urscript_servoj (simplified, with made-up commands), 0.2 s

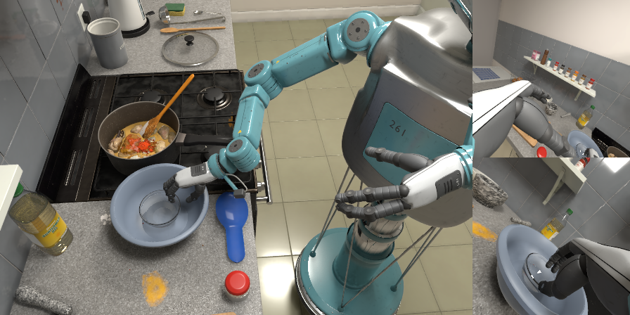R joints 39 43 -51 98 -4 -77 80, 565 -342 95, 32 -20 -93, 78 -50 38, 29, tips 15 25 124, 21 69 125, 4 69 125. L joints 75 36 -41 134 -131 84 -60, 435 39 476, 26 -86 -44, -96 -29 -2, 96, tips 15 12 123, 21 -106 124, 4 -106 125. Torso joints 436. Camera 802 185 941, -40 -49 -77, -77 64 -1
right: servoj([0.6727, 0.7483, -0.8874, 1.7176, -0.0763, -1.3517, 1.4017])
right: rq_move(177)
right: set_thumb([0.015, 0.025, 0.124])
right: set_index([0.021, 0.069, 0.125])
right: set_middle([0.004, 0.069, 0.125])
left: servoj([1.3151, 0.6221, -0.7135, 2.3430, -2.2864, 1.4654, -1.0535])
left: rq_move(0)
left: set_thumb([0.015, 0.012, 0.123])
left: set_index([0.021, -0.106, 0.124])
left: set_middle([0.004, -0.106, 0.125])
set_torso([0.436])

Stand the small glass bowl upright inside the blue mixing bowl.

right: servoj([0.6936, 0.7859, -0.9033, 1.8713, -0.1226, -1.4810, 1.4133])
right: rq_move(178)
right: set_thumb([0.015, 0.024, 0.124])
right: set_middle([0.004, 0.068, 0.125])
left: servoj([1.3162, 0.6217, -0.7135, 2.3425, -2.2859, 1.4662, -1.0534])
